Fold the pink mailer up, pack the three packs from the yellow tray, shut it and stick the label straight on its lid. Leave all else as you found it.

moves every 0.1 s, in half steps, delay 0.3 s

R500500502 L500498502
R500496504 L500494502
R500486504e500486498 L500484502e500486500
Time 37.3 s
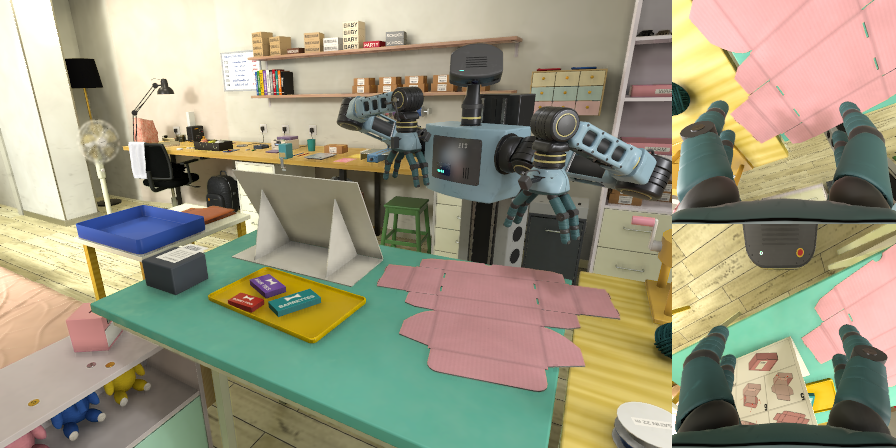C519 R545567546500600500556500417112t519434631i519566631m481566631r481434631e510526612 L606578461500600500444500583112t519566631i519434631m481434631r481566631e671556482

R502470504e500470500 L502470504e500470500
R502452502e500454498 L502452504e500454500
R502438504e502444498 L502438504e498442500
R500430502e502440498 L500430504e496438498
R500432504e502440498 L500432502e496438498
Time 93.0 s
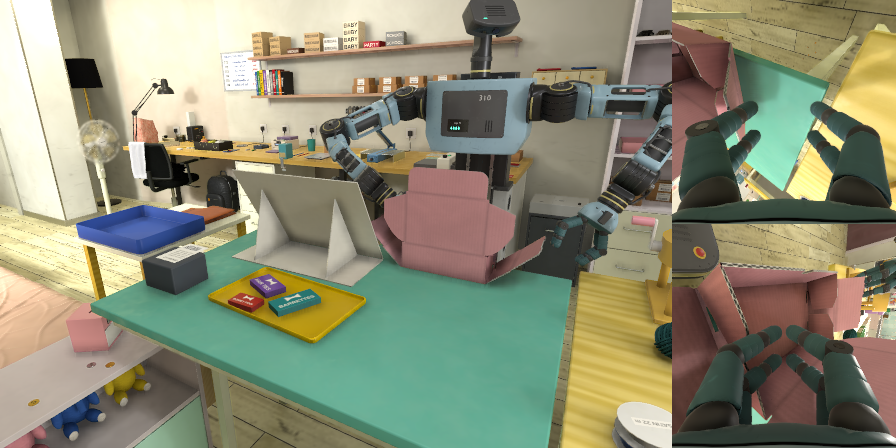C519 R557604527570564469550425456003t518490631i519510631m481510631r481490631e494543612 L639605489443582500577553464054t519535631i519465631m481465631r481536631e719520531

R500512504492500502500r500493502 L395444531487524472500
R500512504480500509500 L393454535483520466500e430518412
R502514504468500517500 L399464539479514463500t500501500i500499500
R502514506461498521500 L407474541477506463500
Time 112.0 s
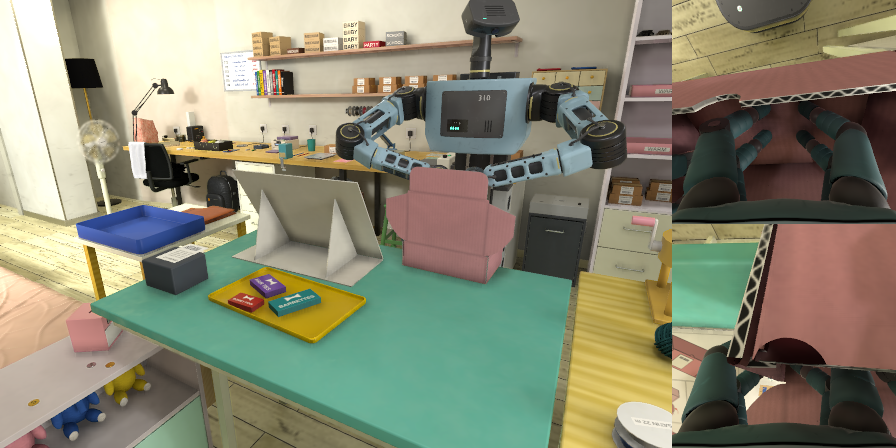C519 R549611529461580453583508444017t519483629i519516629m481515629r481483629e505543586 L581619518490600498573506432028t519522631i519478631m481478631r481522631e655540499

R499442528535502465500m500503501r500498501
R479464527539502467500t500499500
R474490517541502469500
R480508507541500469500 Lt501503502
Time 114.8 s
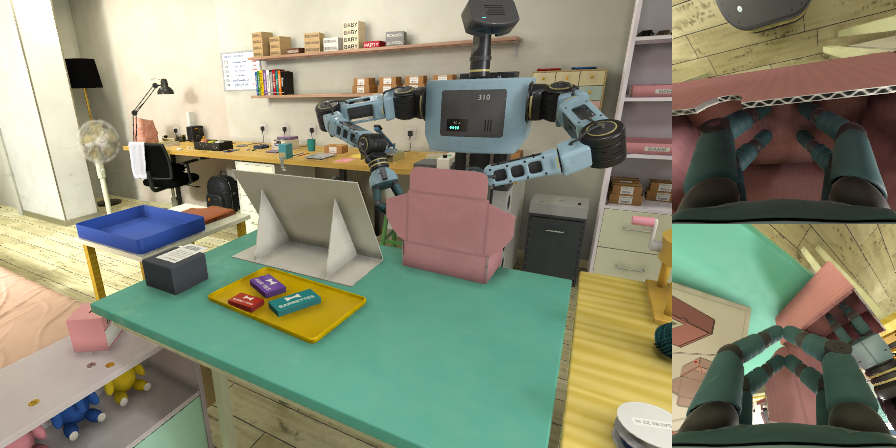C519 R535592542528582451596477516000t519493629i519506629m481506629r481494629e490527636 L581619519490600498573506432028t518522632i519478631m481478631r481522631e655540499

R464492499468458495500i500502501r500498501
R464492493468458495500m500502501
R459492479470456495500
R455494463472456493500 Lt501502501
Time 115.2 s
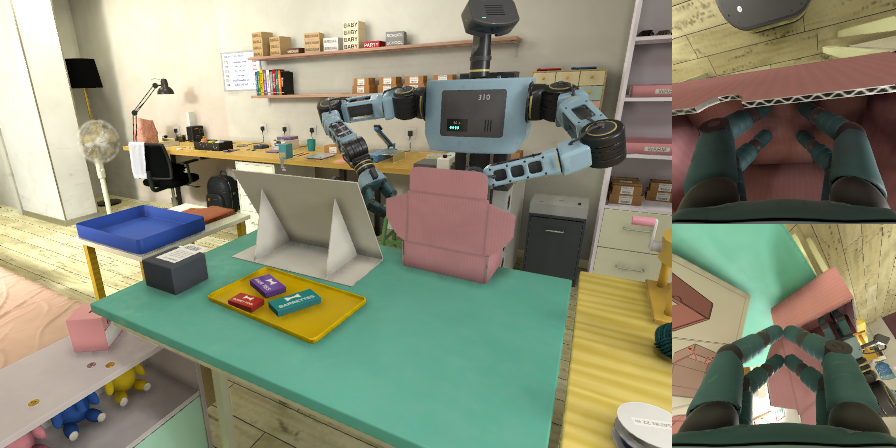C519 R531591542541574446590478538000t519491630i519508630m481508630r481492630e491526642 L581619519491600498573506432028t519522632i519478631m481478631r481522631e655540499

R450494429476460493500e488530424
R451494403484466496500e489534396 Lt501501501
R462494411490478498500e493526406
R480496441e496512436
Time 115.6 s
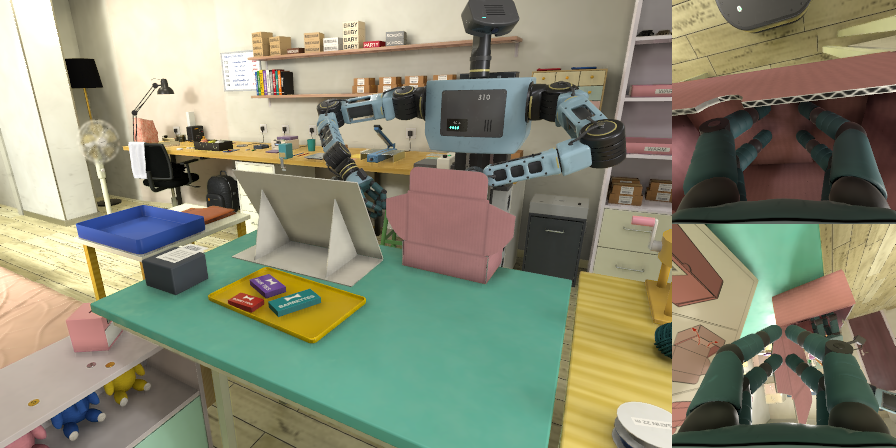C519 R524590538557563448576483563003t519490631i519509631m481509631r481490631e491528638 L581619519491600498573506432028t519523631i519478631m481478631r481522631e655540499

Re499504472 Lt500501502
hold
hold
hold
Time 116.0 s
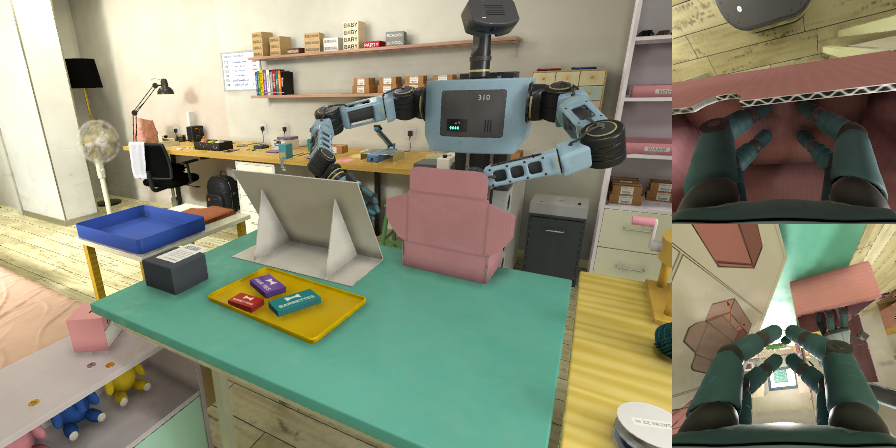C519 R519589527563560451569485571003t519490631i519509631m481509631r481490631e490531626 L581619518491600498573506432028t519522631i519478631m481478631r481522631e655540499

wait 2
R530500487
R557500480500502500500
R568500496500512500500
R563502524500526502500
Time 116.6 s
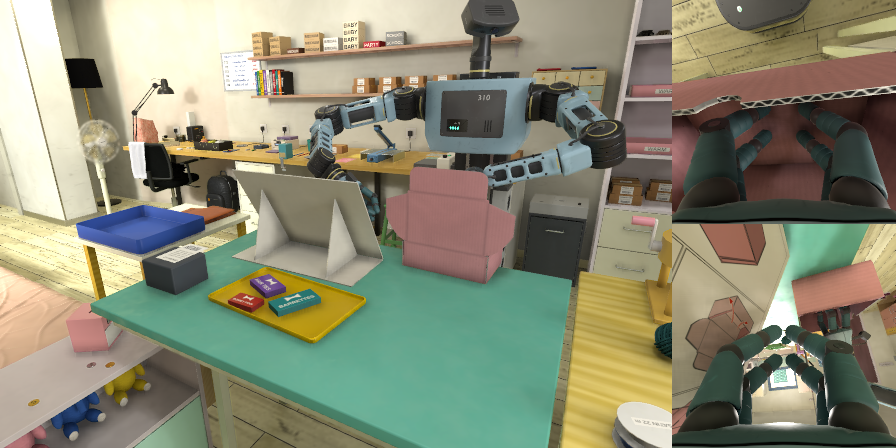C519 R519589526563560451569485570003t519490631i519509631m481509631r481490631e490531626 L581619519491600498573506432028t518522631i519478631m481478631r481522631e655540499

R559502546498534502500
R563504550494536504500
R567506538490534508500m500503501 Lt500501502
R569508526486530510500
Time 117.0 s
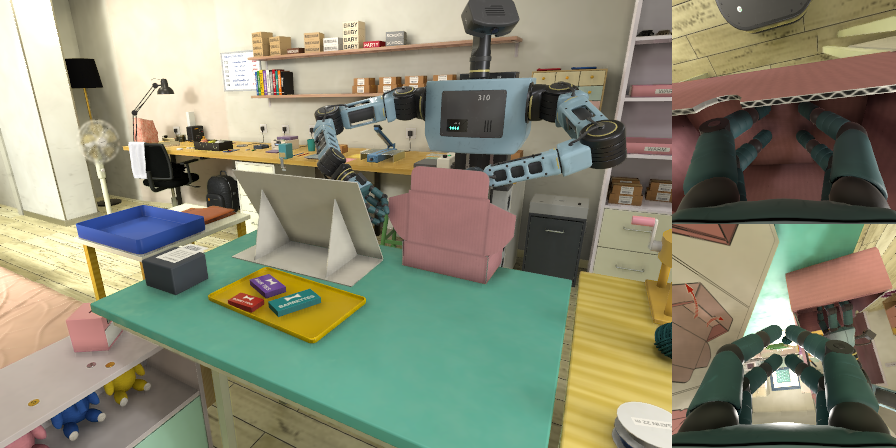C519 R527589527559561447575485565003t519490631i519509631m481508630r481490631e490530630 L581619519491600498573506432028t519522631i519478631m481478631r481522631e655540499

R570508512486524512500m500504501 Lt501500502
R568506500486522510500 Lt501500502
R564504492486520508500m500504502
R557504478486528506500
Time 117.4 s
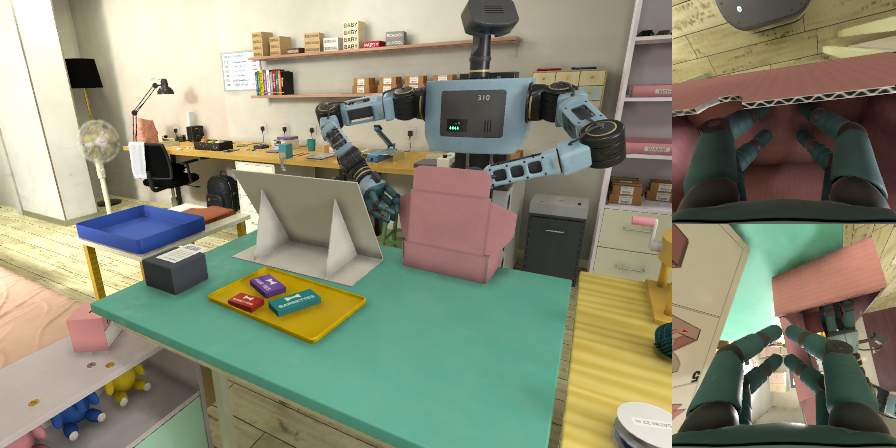C519 R535591532546561436585491552003t519490631i519509631m481508630r481490631e490528635 L581619519491600498573506432028t518522631i519478631m481478631r481522631e655540499

R553504465488536504500m500505502
R547504455490542502500m500506502
R541500449492544500500m500507502
R535498447494540500500e530580441
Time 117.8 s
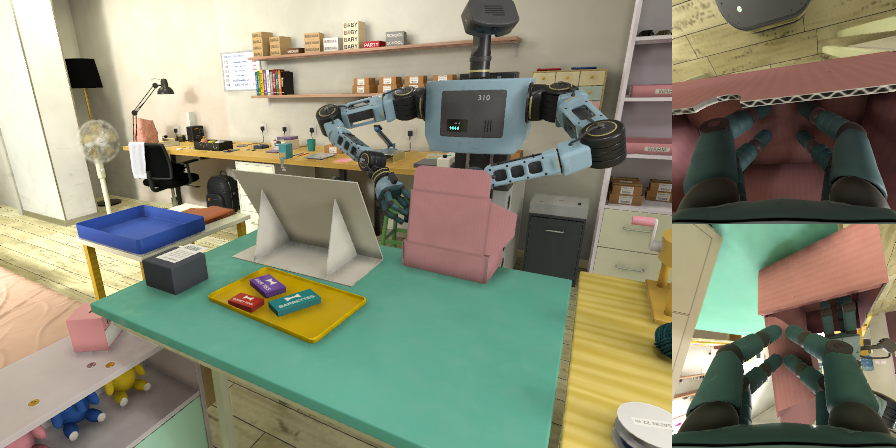C519 R546592531534558426591499541003t519490631i519509631m481507630r481490631e492537634 L581619519491600498573506432028t519522631i519478631m481478631r481522631e655540499

R530498445496534500500m500506502
R522498443498524500500m500501501
R514500442m500498500
R507500452m500496499
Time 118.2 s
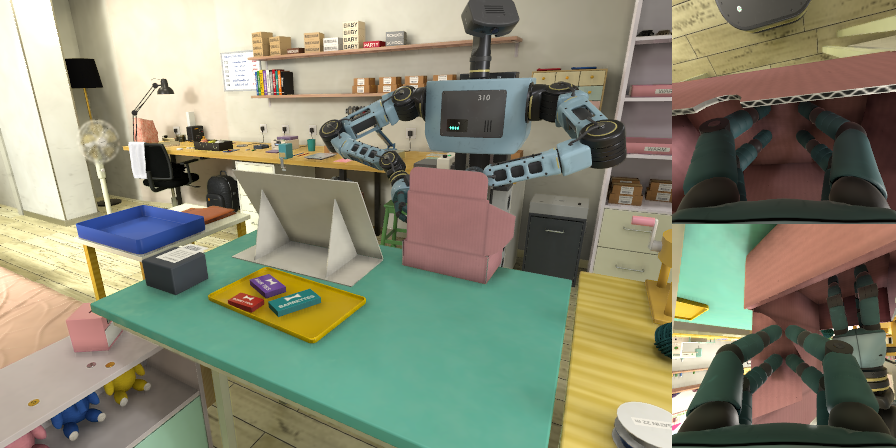C519 R552592524518555418598500522003t519490631i519509631m481512632r481490631e496549626 L581619519491600498573506432028t519522631i519478631m481478631r481522631e655540499

hold
hold
hold
Lt500501501
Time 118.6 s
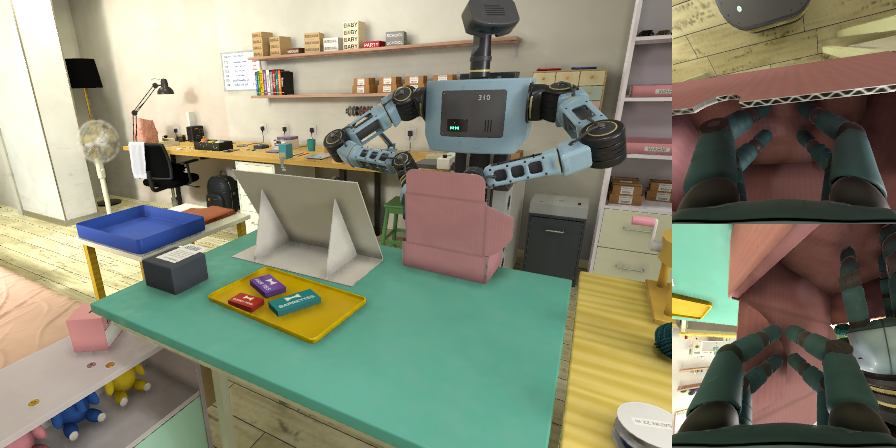C519 R555592516512554417599500514003t519490631i519509631m481511632r481491631e498554618 L581619518491600498573506432027t519521631i519478631m481478631r481522631e655540499

hold
Rr500498501
R504500512508500502500
R507496532518498502500 Lt500502502
R515494550528496505500r500497501
R518494561534494505500 Lt501502502
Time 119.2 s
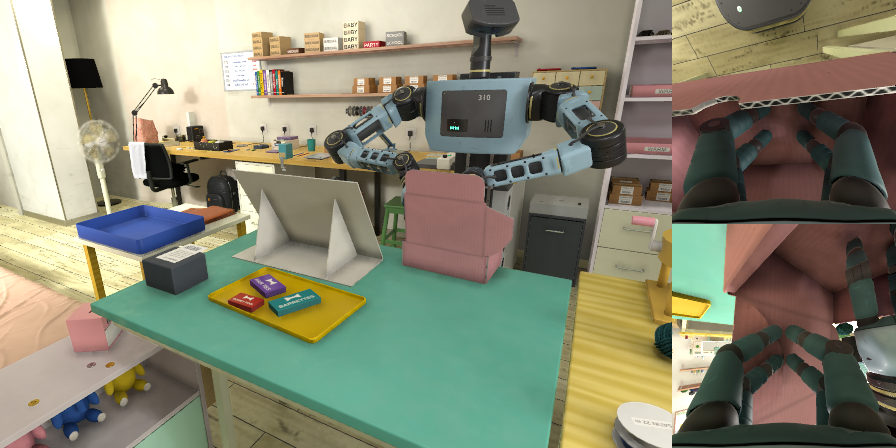C519 R555592515511555417599500514003t519490631i519509631m481510631r481492631e499554618 L581619519490600498573506432027t518522631i519478631m481478631r481522631e655540499

R522496563538494505500
R524496561540496505500r500498501
R528496559540498505500
R530496557540498507500 Lt500504502i500498500m500497500r500502500
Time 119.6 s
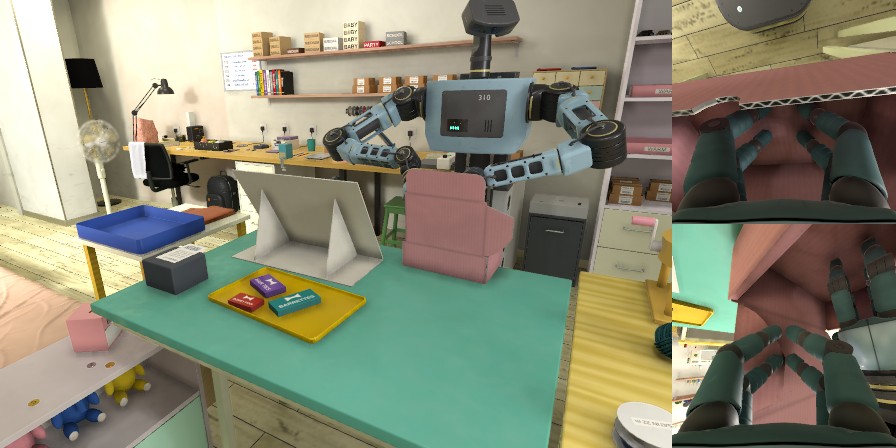C519 R557591522511565425599500515003t519490631i519509631m481510631r481490631e497550617 L581619519490600498573506432028t518522631i519478631m481478631r481522631e655540499

R531498551538502505500 L502506504
R531498543538506503500r500501500 L502484504t500501502i500503500m500503500r500497500
R529502527534514501500r500502499 L504460502502502508500t500496501i500505500m500506500r500494500
R530504509530520497500 L508438500502506508500t500494500
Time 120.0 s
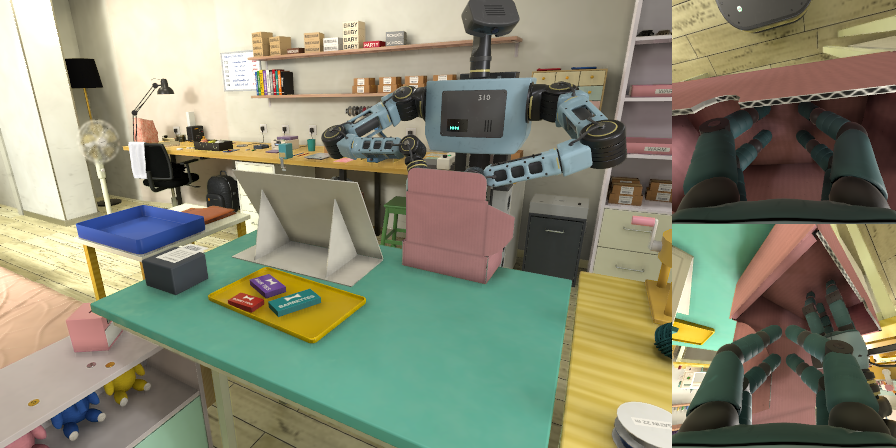C519 R561591532510579440599500516003t519490631i519509631m481510631r481489632e497549613 L581619519490600498573506432028t519522631i519477631m481477631r481523631e655540499

R528504495526526495500 L516420496504518512500t500492499i500505500m500506500r500494500
R526506485524528495500t500498500i500503500m500502500r500498500 L526416493506528516500t500493499i500505500m500506500r500494500
R523506481524530495500t500495500i500506500m500505500r500495500 L532418485507538522500t500493500i500505500m500506500r500494500
R523508477522530495500 L537422481509544524500t500494500i500505500m500506500r500494500
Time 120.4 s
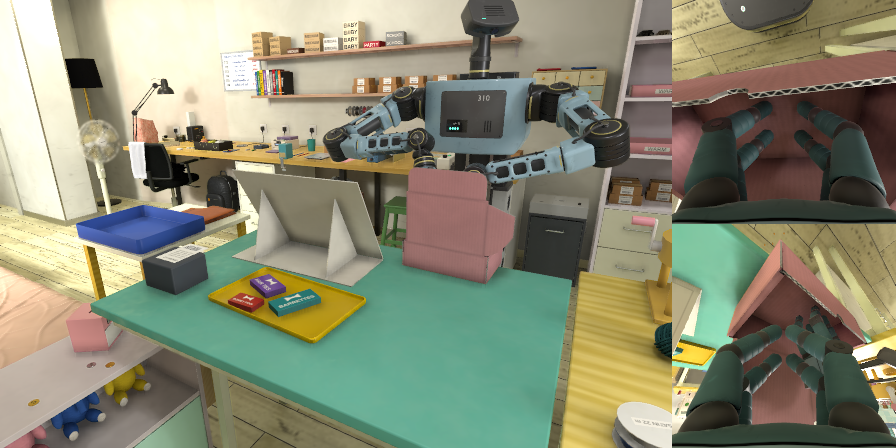C519 R564591535507588453599498511003t519490631i519509631m481510631r481490631e499550606 L581615519488599499572508431023t518520632i519481631m481481631r481519631e658538498

R521508475522530493500 L541430471505546528500i500505500m500505500r500495500
R521508475520530493500 L545442463503544530500t500497499i500504499m500504499r500496499
R519510475520530493500 L551454449499542532500t500499500i500503500m500502500r500498500
R519512475520530493500 L556468441497540534500
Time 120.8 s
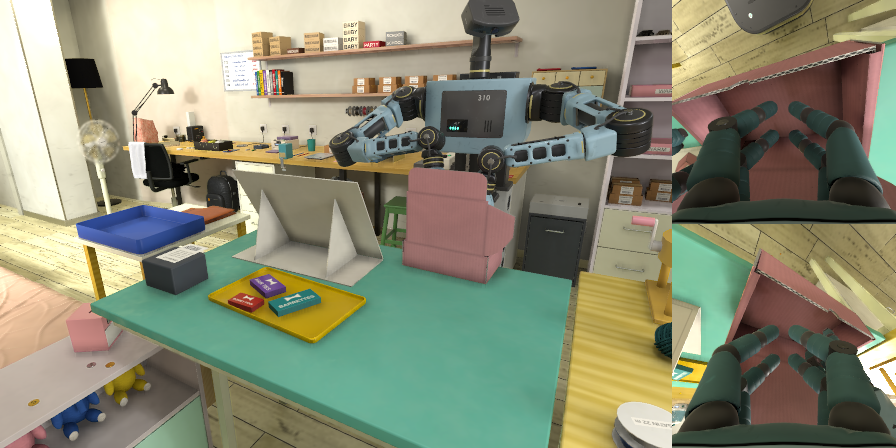C519 R568592532503594465600494493012t519486631i519514631m481514631r481486631e506553594 L586601517477597507555519419008t518510631i519487631m481488631r481512631e674531498

R517520474520530495500 L560476434493540536500t500501500
R517532474522530495500 L560482430491538538500
R515552478518528494500 L562482428491538538500
R512572482514522494500e530518487 L562484428491538538500
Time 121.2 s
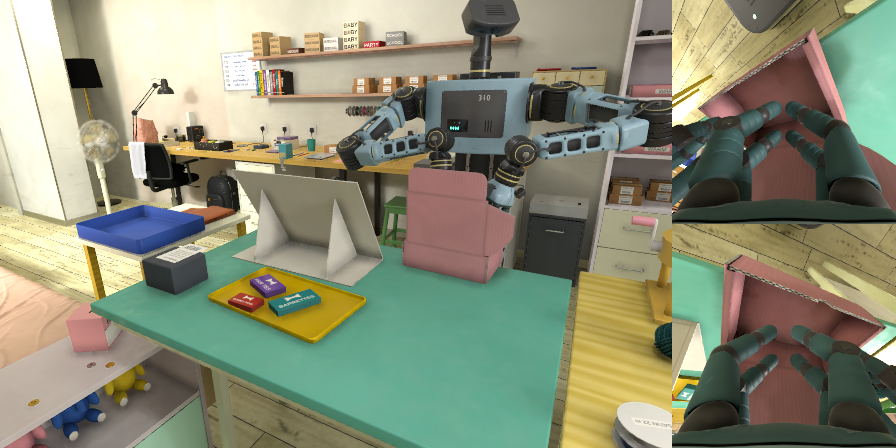C519 R571594528502597475597492476013t519486631i519515631m481515631r481485631e512555588 L593594509463592514532526409003t518509631i519490631m481491631r481509631e691528503

R506590490508514496500 L560482428491538538500
R502600496504508498500 L560484428491538538500
R500594500 L558484426491538538500
R500578502 L556486426491538538500
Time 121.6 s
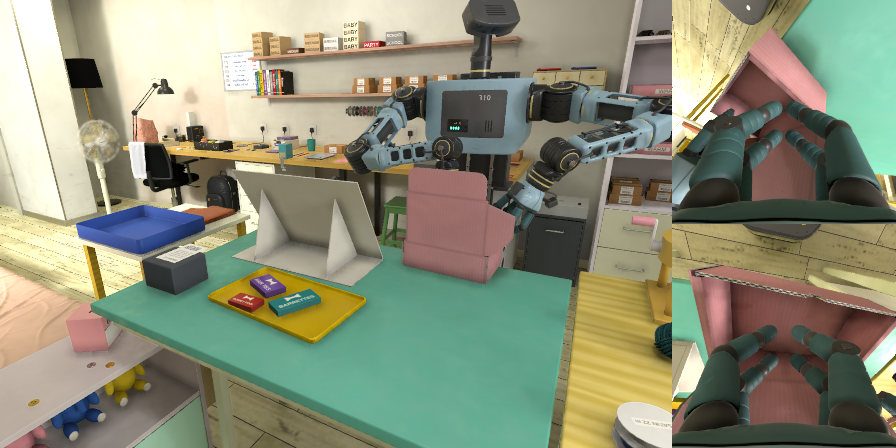C519 R573602525502599485592493462014t519486631i519515631m481515631r481485631e517558585 L603591498449584519507527404003t518510631i519490631m481491631r481509631e702526511

R500562502 L538488415491538538500
R500552502 L513492404493540534500e449522463
R498538502 L473498395493536526500
R498526504 L435506392496530518500
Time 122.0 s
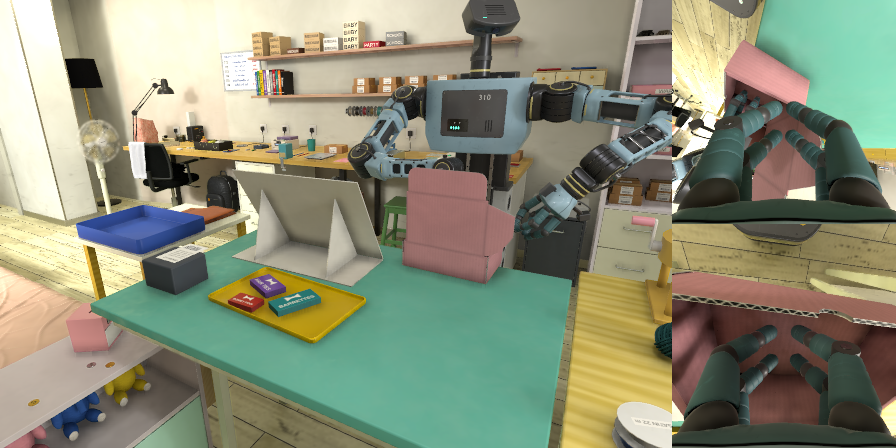C519 R573616524502599487591493459014t519486631i519515631m481515631r481485631e519562586 L611588486438573528483522404003t518510631i519490631m481491631r481509631e705526513

Rt499498502 L430510416498520508500
Rt499496503 L447510449498512504500
hold
Rt499495503i500499500 L490500494498502500500
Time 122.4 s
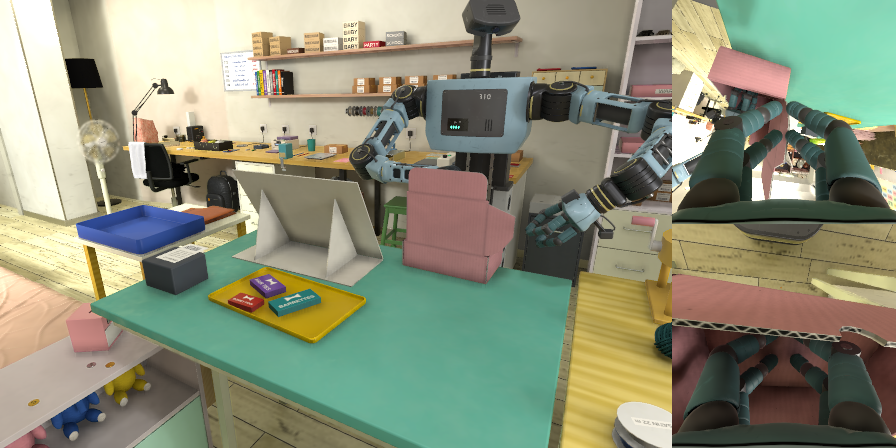C519 R573620524501599487591493459012t519488629i519516631m481515631r481485631e520562587 L608588470434565538463516409003t518510631i519490631m481491631r481509631e690532504

Rt500494504
hold
Rt500493505
hold
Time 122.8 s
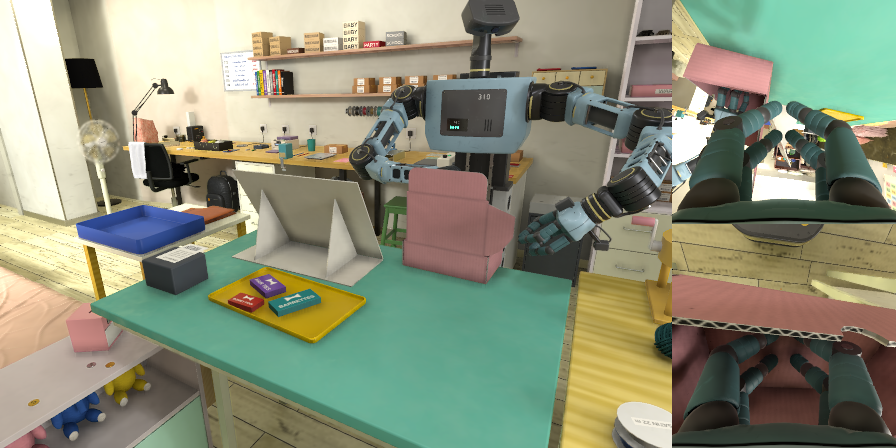C519 R573620524502599488591493460011t518488629i519515631m481515631r481485631e520562586 L603589466435565540459515410003t518510631i519490631m481491631r481509631e685533502

Rt500492505
Rt500491505
Rt500490504
hold
Rt500489504
